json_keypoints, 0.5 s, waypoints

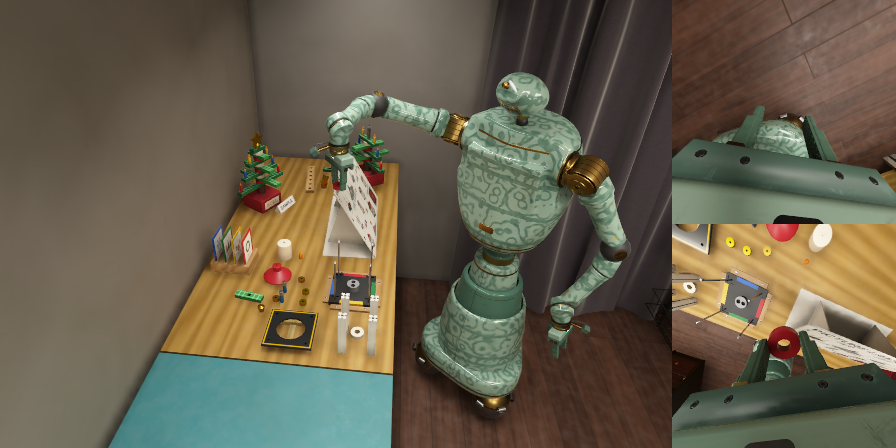R 532 -369 1130, 1 1 -100, -22 -98 -1, 41. L 24 339 496, -5 19 -98, 100 2 -4, 54. Base. Camera 1528 688 1954, -56 -61 -56, -73 68 0
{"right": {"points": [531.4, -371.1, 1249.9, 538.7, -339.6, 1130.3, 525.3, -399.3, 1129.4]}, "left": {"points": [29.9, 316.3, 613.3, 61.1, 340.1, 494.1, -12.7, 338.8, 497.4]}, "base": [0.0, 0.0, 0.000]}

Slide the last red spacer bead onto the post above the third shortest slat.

{"right": {"points": [531.7, -371.7, 1249.5, 538.0, -344.8, 1129.9, 526.7, -395.1, 1129.1]}, "left": {"points": [30.1, 316.0, 613.5, 61.3, 339.8, 494.2, -12.4, 338.5, 497.6]}, "base": [9.5, -5.2, -0.144]}
